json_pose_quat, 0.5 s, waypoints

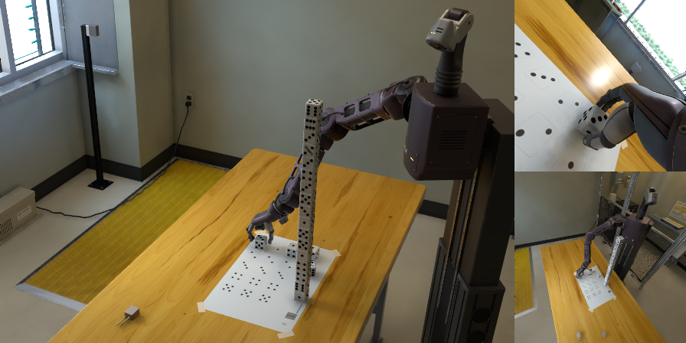R 488 -288 32, 0 0 -100, 94 -35 0, 48, tips 12 9 105, 19 70 106, 6 68 106, -9 34 55, -18 33 50. Base. Camera 661 1537 1261, -7 -88 -47, -100 7 2
{"arm": {"position": [0.488, -0.288, 0.032], "rotation": [0.000, -0.821, -0.571, 0.000], "gripper": 0.048, "thumb": [0.012, 0.009, 0.105], "index": [0.019, 0.070, 0.106], "middle": [0.006, 0.068, 0.106], "ring": [-0.009, 0.034, 0.055], "little": [-0.018, 0.033, 0.050]}, "base": [0.000, 0.000, 0.000]}

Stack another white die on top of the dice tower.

{"arm": {"position": [0.489, -0.288, 0.030], "rotation": [-0.001, -0.821, -0.571, -0.001], "gripper": 0.031, "thumb": [0.013, 0.016, 0.105], "index": [0.020, 0.060, 0.106], "middle": [0.006, 0.057, 0.106], "little": [-0.017, 0.033, 0.049]}}
